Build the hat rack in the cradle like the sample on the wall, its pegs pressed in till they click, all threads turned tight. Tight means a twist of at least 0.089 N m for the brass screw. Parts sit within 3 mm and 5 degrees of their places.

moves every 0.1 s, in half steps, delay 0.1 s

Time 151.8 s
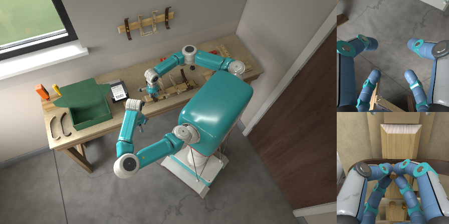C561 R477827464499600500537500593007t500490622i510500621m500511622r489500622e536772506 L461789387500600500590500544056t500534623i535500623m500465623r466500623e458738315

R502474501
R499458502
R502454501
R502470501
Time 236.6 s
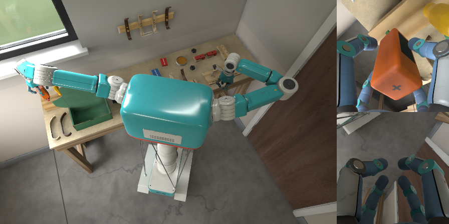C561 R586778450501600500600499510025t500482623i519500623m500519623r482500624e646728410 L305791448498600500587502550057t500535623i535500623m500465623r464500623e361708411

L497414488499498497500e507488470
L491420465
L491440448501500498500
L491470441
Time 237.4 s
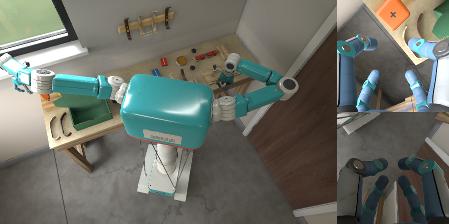C561 R586778450500600500600500510025t500482623i519500623m500519623r482500624e646728410 L303770436500600499586500551057t500535623i535500623m500465623r464500623e363704399

hold
hold
hold
hold
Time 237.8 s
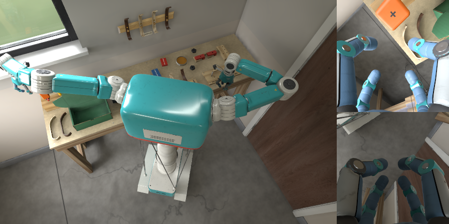C561 R586778450500600500600500510025t500482623i519500623m500519623r482500624e646728410 L303770436500600499586500551057t500535623i535500623m500465623r464500623e363704399

hold
hold
hold
hold
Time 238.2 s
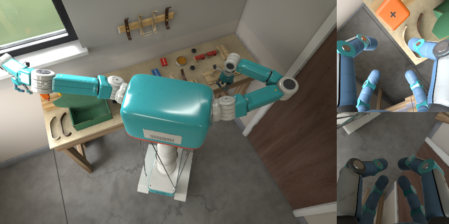C561 R586778450500600500600500510025t500482623i519500623m500519623r482500624e646728410 L303770436500600499586500551057t500535623i535500623m500465623r464500623e363704399

hold
hold
hold
hold
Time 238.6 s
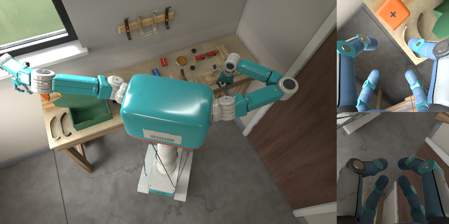C561 R586778450501600500600499510025t500482623i519500623m500519623r482500624e646728410 L303770436500600499586500551057t500535623i535500623m500465623r464500623e363704399

done
